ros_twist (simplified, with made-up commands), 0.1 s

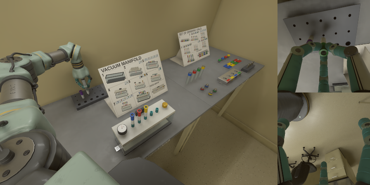R 334 -429 442, 0 0 -100, 14 -99 0, 142, tips 0 -84 145, 73 42 146, -72 42 146. L 395 677 101, 0 0 -100, 100 2 0, 9, tips 0 12 146, 11 -6 146, -12 -7 146. Base. Head 35 42. Camera 93 49 611, 60 43 -68, 58 -82 0

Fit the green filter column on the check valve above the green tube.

right_twist: {linear: {x: 0.000, y: 0.000, z: 0.000}, angular: {x: 0.00, y: 0.00, z: 0.00}}
right_gripper: {position: 0.142}
right_thumb: {thumb_x: 0.000, thumb_y: 0.000, thumb_z: 0.000}
right_index: {index_x: 0.000, index_y: 0.000, index_z: 0.000}
right_middle: {middle_x: 0.000, middle_y: 0.000, middle_z: 0.000}
left_twist: {linear: {x: -0.054, y: -0.148, z: 0.139}, angular: {x: 0.00, y: 0.00, z: 0.00}}
left_gripper: {position: 0.000}
left_thumb: {thumb_x: 0.000, thumb_y: 0.000, thumb_z: 0.000}
left_index: {index_x: 0.000, index_y: 0.000, index_z: 0.000}
left_middle: {middle_x: 0.000, middle_y: 0.000, middle_z: 0.000}
cmd_vel: {linear: {x: 0.000, y: 0.000}, angular: {z: 0.00}}
head: {pan: 0.00, tilt: 0.00}
